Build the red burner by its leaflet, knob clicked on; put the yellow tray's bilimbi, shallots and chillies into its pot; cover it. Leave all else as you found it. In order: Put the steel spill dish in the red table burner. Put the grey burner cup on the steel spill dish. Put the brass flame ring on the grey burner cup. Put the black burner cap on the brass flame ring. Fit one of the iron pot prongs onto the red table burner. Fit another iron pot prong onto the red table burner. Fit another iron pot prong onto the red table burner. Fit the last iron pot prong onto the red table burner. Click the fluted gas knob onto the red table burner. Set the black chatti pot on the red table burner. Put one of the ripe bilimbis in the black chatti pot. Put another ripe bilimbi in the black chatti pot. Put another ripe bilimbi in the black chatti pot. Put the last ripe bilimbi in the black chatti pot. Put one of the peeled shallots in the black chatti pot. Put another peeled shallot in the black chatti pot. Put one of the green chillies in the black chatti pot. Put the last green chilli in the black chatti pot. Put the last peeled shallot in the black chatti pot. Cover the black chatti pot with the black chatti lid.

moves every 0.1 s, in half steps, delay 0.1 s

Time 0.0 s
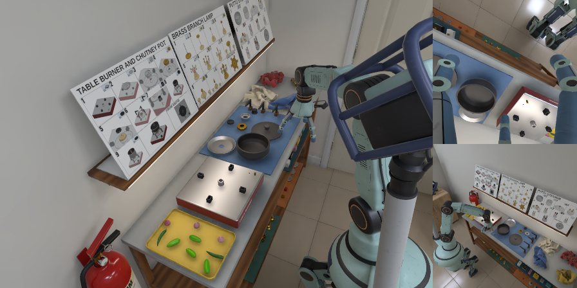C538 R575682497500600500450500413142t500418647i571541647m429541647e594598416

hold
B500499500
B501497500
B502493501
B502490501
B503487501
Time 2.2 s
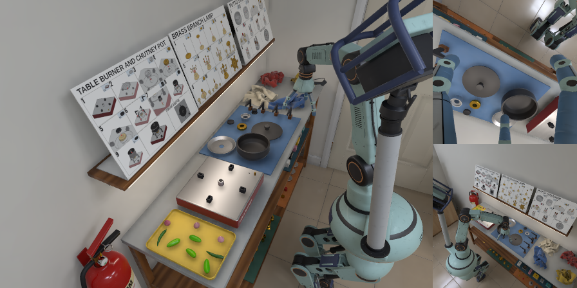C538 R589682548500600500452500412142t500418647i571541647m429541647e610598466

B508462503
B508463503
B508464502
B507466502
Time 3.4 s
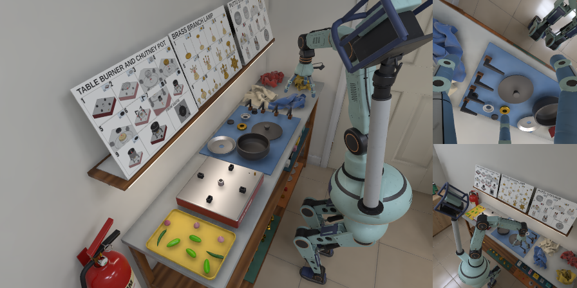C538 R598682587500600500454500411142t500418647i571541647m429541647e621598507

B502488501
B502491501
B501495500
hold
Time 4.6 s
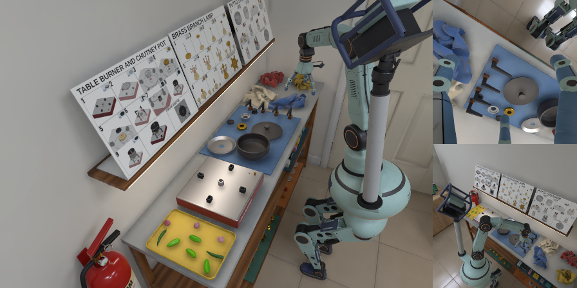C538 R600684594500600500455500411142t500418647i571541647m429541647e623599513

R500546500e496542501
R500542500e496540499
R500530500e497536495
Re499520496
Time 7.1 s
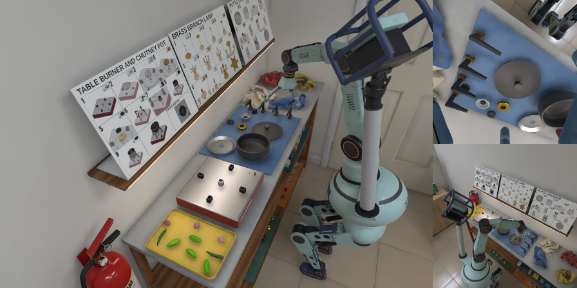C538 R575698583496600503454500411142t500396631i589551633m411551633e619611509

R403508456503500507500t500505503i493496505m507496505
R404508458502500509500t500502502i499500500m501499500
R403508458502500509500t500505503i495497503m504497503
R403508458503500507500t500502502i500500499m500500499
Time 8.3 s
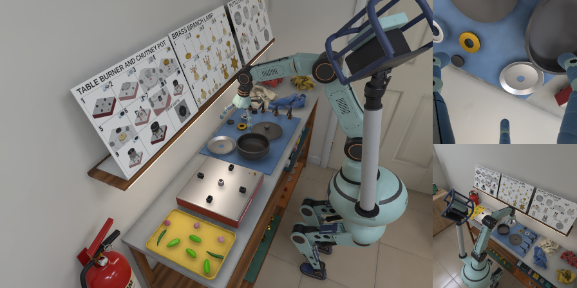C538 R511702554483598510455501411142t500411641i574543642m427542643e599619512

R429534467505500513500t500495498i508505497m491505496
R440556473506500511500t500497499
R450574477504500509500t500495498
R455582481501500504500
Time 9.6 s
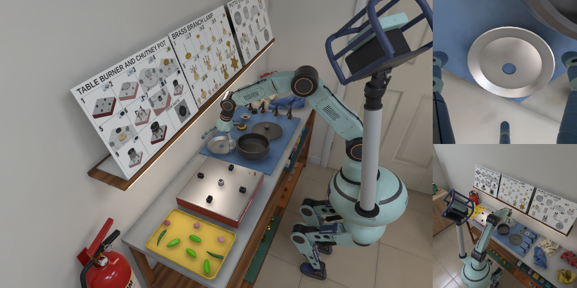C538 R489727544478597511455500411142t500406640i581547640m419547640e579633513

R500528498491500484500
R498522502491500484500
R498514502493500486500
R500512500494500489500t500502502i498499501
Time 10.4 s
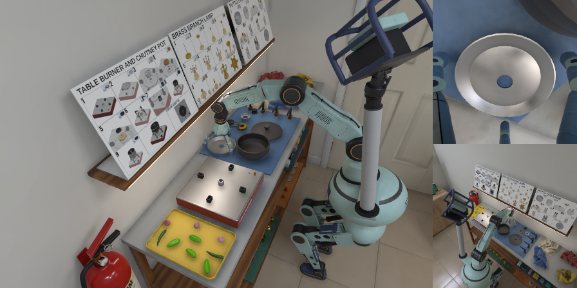C538 R489735543498600501455500411142t500408641i579546641m420546640e569646517

hold
Rt500505503i495497503m504498503
Rt500511506i490494506m510495506
hold
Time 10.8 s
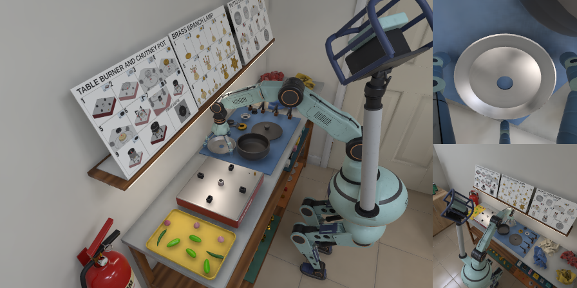C538 R490735543500600500455500411142t500409641i578545641m421546641e569648517

Rt500509503i492495504m509495504
Rt500502500i493496501m508495501
Rt500500499i490494504m510494504
Rt500514504i471483507m528484507
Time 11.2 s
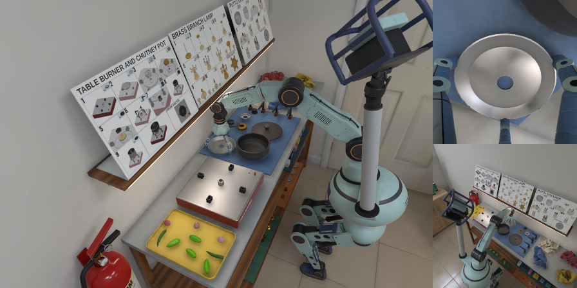C538 R490735544500600500455500411142t500418645i571541646m429541645e569648517

Rt500531506i454474504m545475504
Rt500536506i449471501m550472502
R500502500t500537506i450472501
Ri451471501
Rm548474501
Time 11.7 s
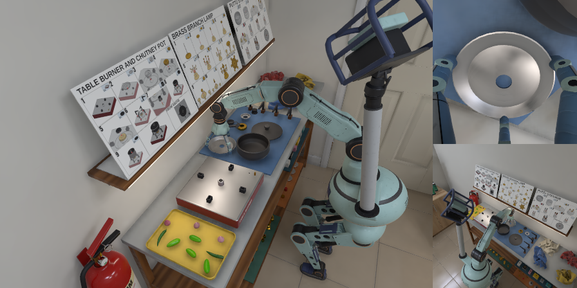C538 R490735543500600501455500411142t500417645i568539647m432538647e569648517

Ri451470501
R500500500500500502500
R500492500504500511500
R502482498509500518500
R502472498512500521500
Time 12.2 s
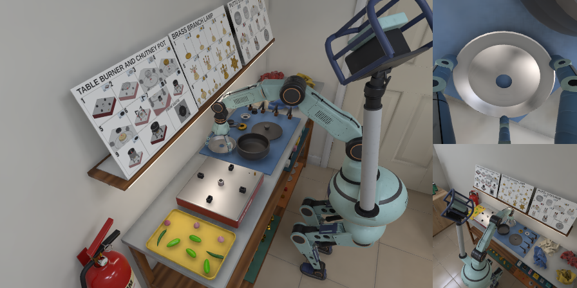C538 R489734544495600503455500411142t500417645i568538647m433538647e570645517

R502464498512500521500t500538506i452470501m547474502
R502460498510500520500
R502458498510500520500
R500446498509500518500m545474501
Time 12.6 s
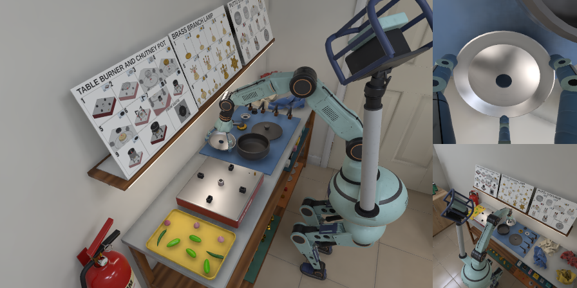C538 R490726544479597511455501411142t500416645i569538647m433537647e578635513

R503436496507500514500
R501430494508500512500
R501430486505498507500
R499446457500496498500t500539506i452469501
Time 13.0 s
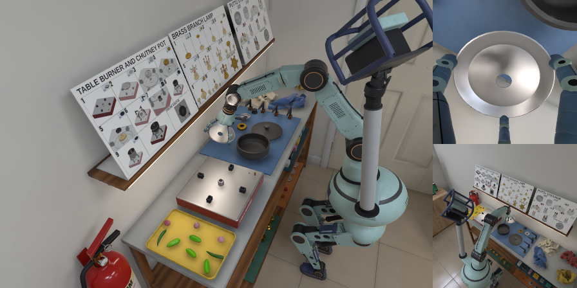C538 R490712543469594517455501411142t500416645i569538647m433537647e587626510

R495462425496494489500
R495480407493492482500
R496490401490492478500
R494494399489492475500t501540506i452469501m544474502
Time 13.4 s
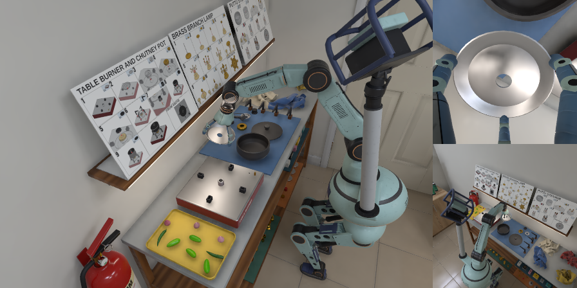C538 R489705526477597512459502409142t500416645i569537647m433537647e588625505

R494496401489492475500
R494494399488492477500
R496496401489492482500
R496496399493490486500
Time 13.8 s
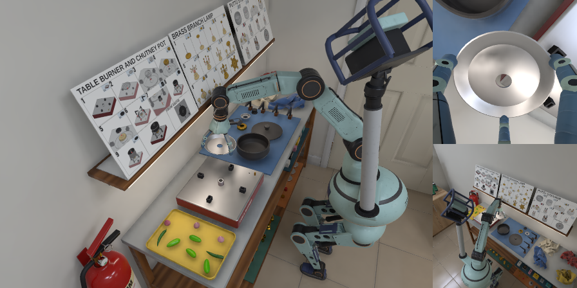C538 R489704504494600504465502406142t500416645i569537647m433537647e580630500

R495498395494490491500
R495498393497490495500t501541506i453469501m543474502
R497500395498490498500
R499512398498492500500
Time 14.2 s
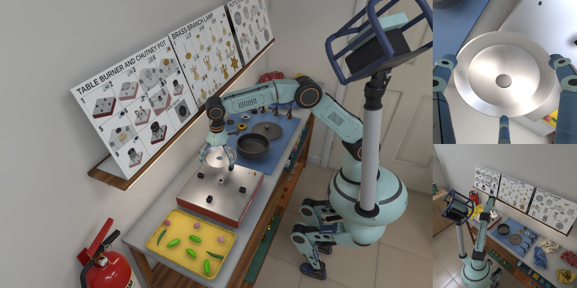C538 R488703481499600501472501404142t500416645i569537647m433537647e575634492

R499526404498492500500
R498536428500494500500
R497538453500496500500
R499524477t501541506i454468501m542474502
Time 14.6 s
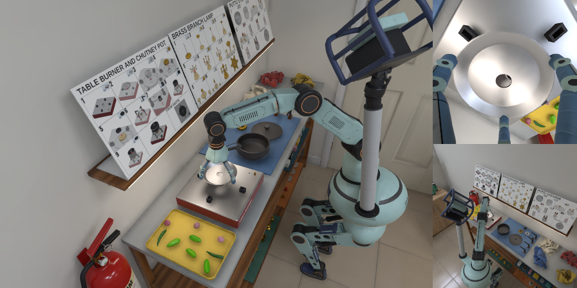C538 R488708464500600501477501403142t500416645i569537647m433537647e572637483

hold
Rt501541506m541474502
Rt501541506
R500500500t501541506
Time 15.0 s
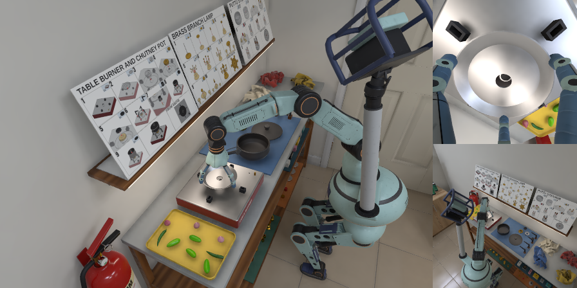C538 R488712461500600501477501403142t500416645i570537647m433537647e571638482

R504506499t501541506
R509512496502500500500t501541506m540474502
R507516497t501541506
R502518498t501542506
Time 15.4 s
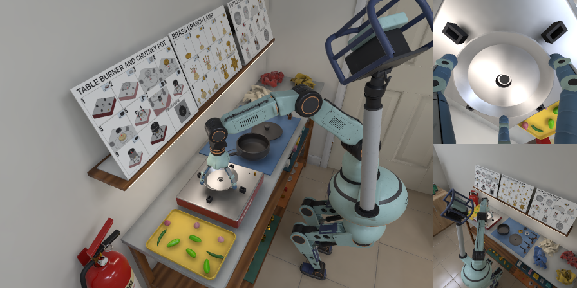C538 R489713461500600501477501403142t500416645i569537647m433536647e572637482

R500522500t501542506
R500524500t501542506
R500520500t502542506
R500512500t501532507i465476504m530481504
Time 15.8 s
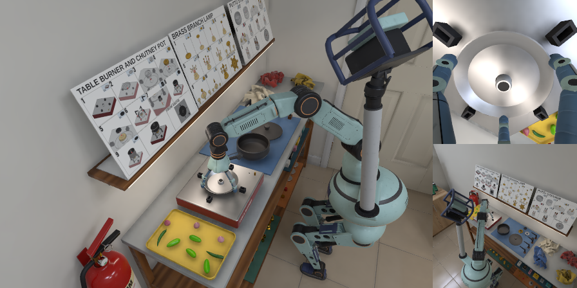C538 R489719460500600502477502403142t500416645i569537647m433536647e571638482

R500506500t501510504i488492504m510494503
Rt500499500i501500500m499500500
Rt500497500i503502500m497501500
Rt500496499i504502499m496502500
Rt500494497i507506496m492506496
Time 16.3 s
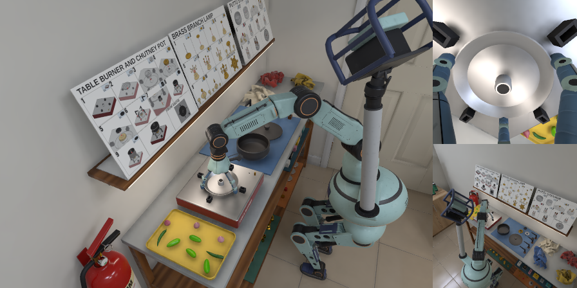C538 R489720460500600502477502403142t500413645i572538646m430538647e571638482

Rt500497497i505505496m494506496
Rt500500498i503504497
Rt500502500
Ri500501500m500501499
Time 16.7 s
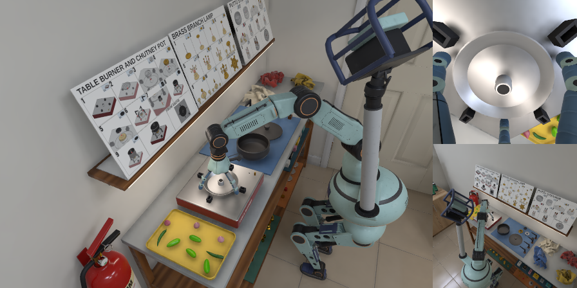C538 R489720460500600502477502403142t500409642i577543643m423543643e571638482

hold
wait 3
R500474500
R500448502t500501501i498499501
R503434507i499500500
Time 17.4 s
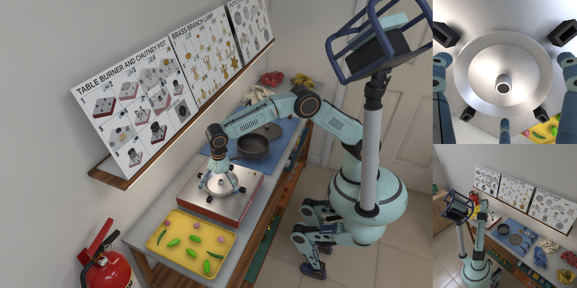C538 R489718460500600502477502403142t500411642i578544643m423544643e571638482

R505434517500502502500t500504502i496498502m503498502
R512452549502504502500t500507503i490495505m508495504
R522474580502506502500t500505502i497498502m503499502
R527488599501508504500t500503502i497499502m502499502
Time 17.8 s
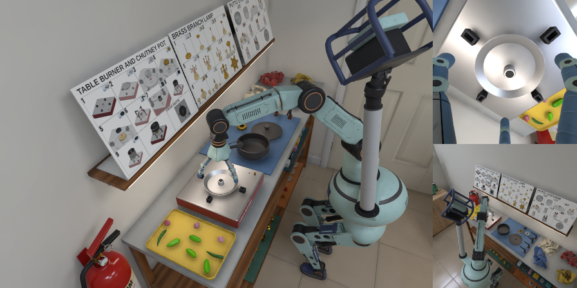C538 R490705466498600502476502403142t500414644i574542645m426543644e575633484

R528496604503510505500i497498500m504498501
R528500604503510505500t500502501m503498502
R528500604503508505500t500504500i495497500m506496501
R528500602503508505500t500505500i497498500m505497500
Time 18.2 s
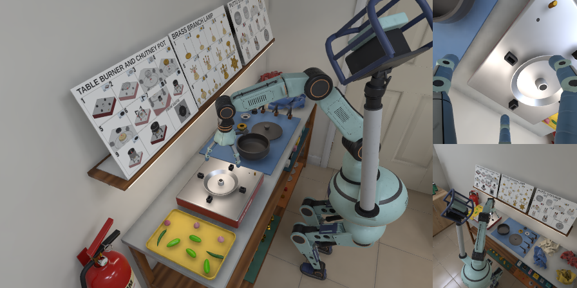C538 R495703485495600503470502405142t500417646i569540647m430541646e584626494

R528502602503510505500t500508500i495497500
R528502602503510505500t500504500i496498500m504498500
R528500604503508505500t500509500i496498500m504498500
R528500602501508504500t500502500i496498500m504498500
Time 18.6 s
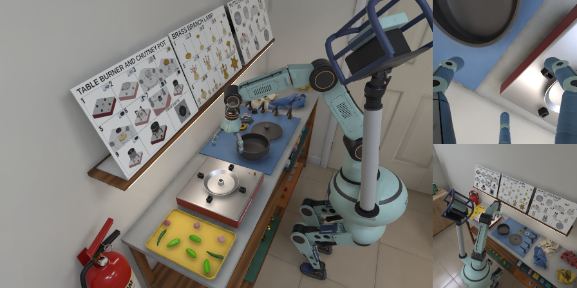C538 R502704510491599505463501407131t500426647i563536647m436537647e592621501

R528502604501510504500t500507500i496498500m504498500
R528502604503510505500t500502500i496498500m504498500
R526500601503508505500t500507500i496497500m504497500
R528500602503508505500t500507500i496497500m504497500
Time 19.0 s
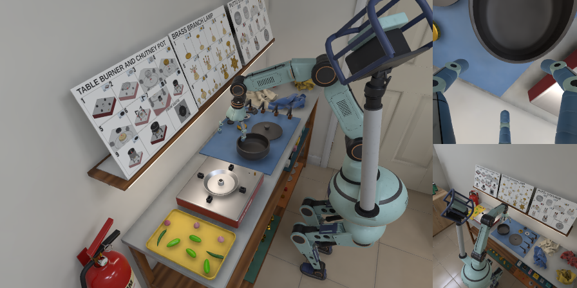C538 R508704533488599506457500410120t500432647i558534647m441534647e596620507

R528502604503510505500t500509500i496497500m504497500
R528502604503510505500t500507500i495498500m504498500
R526502601501508506500t500506500i495498500m509495500
R528502602501508506500t500505500i495498500m505498500
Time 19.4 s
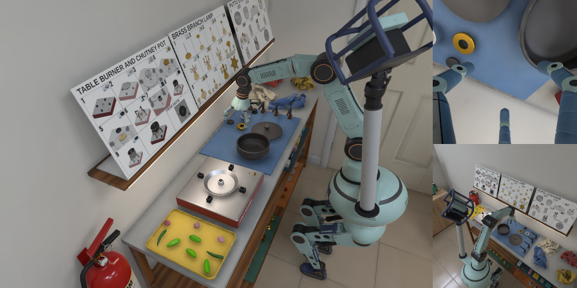C538 R513704553485599508452500412108t500440647i554531647m445531647e598620513

R528502602503510505500t500505500i496497500m508495500
R528502602504510509500t500506500i496497500m504498500
R529504600506508511500t500506500i496497500m504497500
R527512595504508511500t500505500i495497500m504498500
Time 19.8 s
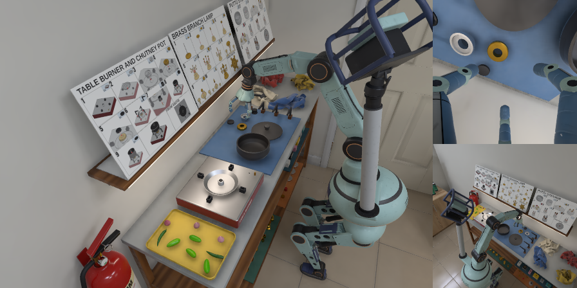C538 R519705579480597510445497416092t500448647i548528646m454527647e598622520

R525528589502508509500i495498500m504498500
R519552577501508504500t500504500i495498500m504498500
R517572565500506500500t500504500i496498500m504498500
R513570548498504498500i496497500m504497500
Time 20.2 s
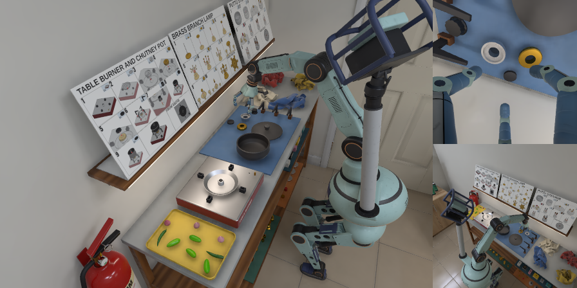C538 R524711598474596513441495419081t500453647i543525646m457525647e597627530

R507556528499502496500t500504500i495497500m505497500
R503532513t500511498i486492498m514492498
R502510502t500499500i499499500m501500500
Rt500497500
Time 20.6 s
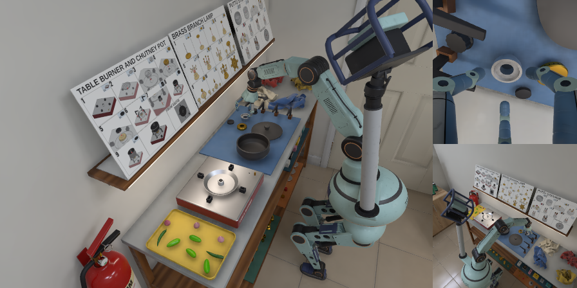C538 R526723605477597512439495421067t500459646i536521646m464521646e594634536

hold
Rt500498500
R498508500498500498500
R498524500495500493500
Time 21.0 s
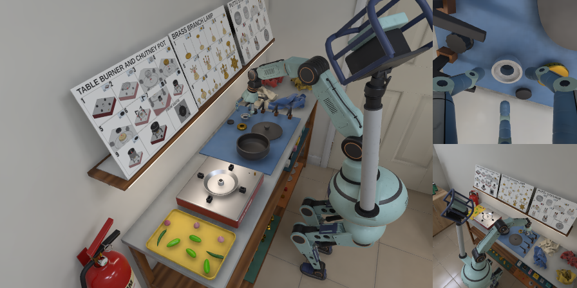C538 R526723605477597512439495421071t500457646i538522646m463522647e594633536

R496530501494500489500
R496526501493500486500
R498518500494500489500
R500512500496502491500
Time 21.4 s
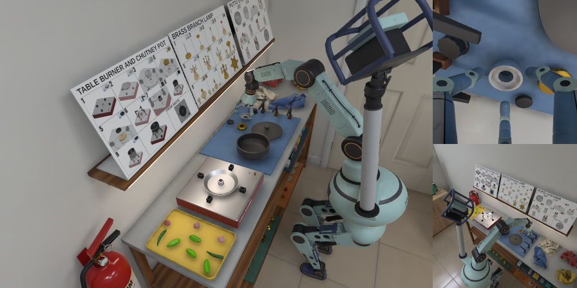C538 R526728605483598509439497421072t500456646i538522646m462522647e590639539

R500512500494500489500t500503500i496498500m504498500
R498512502493500486500t500507499i492495499m508495499
R498512502493500486500t500503500i496498500m503498500
R500506500t500498500i502501500m498501500
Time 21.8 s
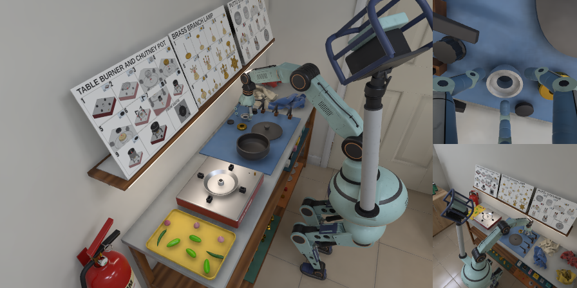C538 R526731605491600504439498421068t500458646i537521646m464521647e587644542

hold
hold
Rt500512500i490494500m510494500
Rt500512500i490494500m510494500
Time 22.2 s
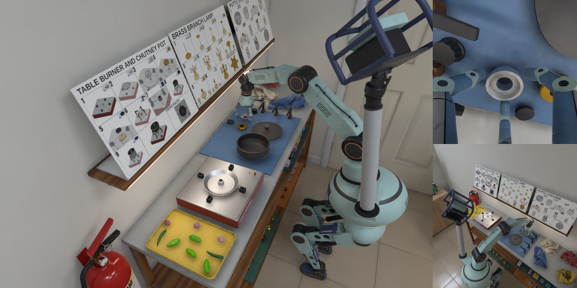C538 R526732605496600502439499421068t500458646i536521646m464521646e586647543

Rt500512500i490494500m510494500
Rt500505499i494497498m506496498
Rt500517493i478488490m522487490
Rt500528487i465480480m535480480
